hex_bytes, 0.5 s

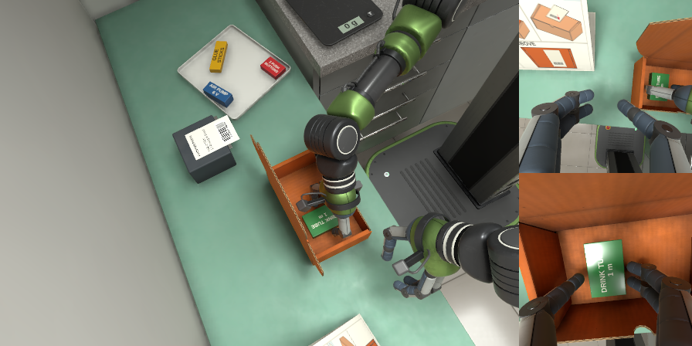R 42 821 240, -15 99 -6, -40 0 92, 60, tips 0 -39 145, 12 38 147, -12 38 146. L 146 691 103, -31 94 -14, -43 0 90, 33, tips 0 26 145, 12 -24 146, -12 -25 147. Base. Camera 1656, -12 91 39, 99 13 0

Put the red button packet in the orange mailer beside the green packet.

842A035197A07D09478C18008228008007E17F58007EF800800800800800800800BCE800800800800800800800800800800800800
